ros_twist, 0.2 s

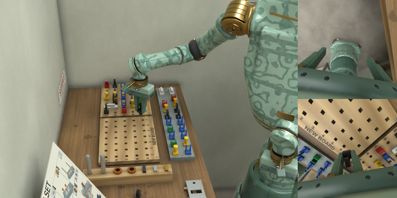R 181 -570 903, -1 1 -100, 3 -100 -1, 21. L 346 43 899, 0 0 -100, 0 -100 0, 110. Base. Camera 1315 165 1774, -73 -45 -52, -52 85 0

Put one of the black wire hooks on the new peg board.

right_twist: {linear: {x: 0.140, y: 0.012, z: -0.016}, angular: {x: 0.01, y: 0.00, z: 1.53}}
right_gripper: {position: 0.000}
left_twist: {linear: {x: 0.000, y: 0.000, z: 0.000}, angular: {x: 0.00, y: 0.00, z: 0.00}}
left_gripper: {position: 0.110}
cmd_vel: {linear: {x: 0.000, y: 0.000}, angular: {z: 0.00}}
